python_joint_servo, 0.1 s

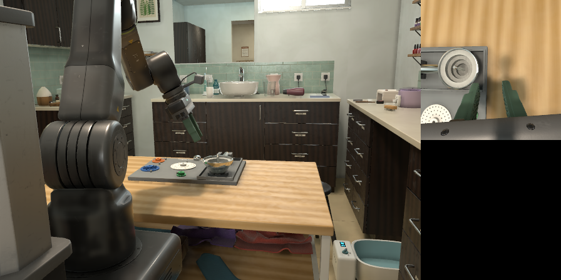R joints -12 32 100 -34 52 -63, 534 -57 161, 12 -42 -90, -99 -13 -7, 32. Torso joints 487. Base. Camera -459 -353 360, 95 24 -20, 24 -97 -2
arm.servo_j([-0.203, 0.550, 1.740, -0.590, 0.902, -1.100])
arm.gripper.move(0.032)
torso.move(0.487)
base.move(0.000, 0.000, 0.000)

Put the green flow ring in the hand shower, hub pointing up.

arm.servo_j([-0.260, 0.622, 1.694, -0.641, 0.880, -1.153])
